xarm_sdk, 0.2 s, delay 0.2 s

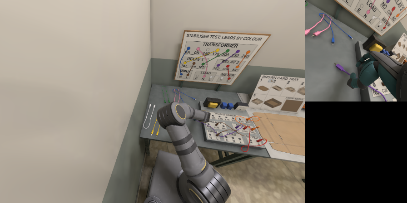R 504 -42 68, 5 11 -99, 90 -44 0, 13, tips 14 21 90, 14 58 92, 5 37 62. Base. Camera 14 179 765, 62 17 -77, 26 -97 0
arm.set_servo_cartesian([504.1, -42.0, 68.1, -179.8, -6.8, 64.1])
arm.set_gripper_position(141)
arm.move_thumb(14.4, 21.2, 90.2)
arm.move_index(14.3, 57.7, 92.1)
arm.move_middle(5.5, 36.6, 61.9)
base.move(0.0, 0.0, 0.0)

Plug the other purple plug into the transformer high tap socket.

arm.set_servo_cartesian([511.9, -35.0, 53.8, -179.9, -9.2, 62.3])
arm.set_gripper_position(142)
arm.move_thumb(14.4, 21.0, 90.3)
arm.move_middle(5.5, 36.6, 61.2)
base.move(-0.1, 0.0, 0.0)
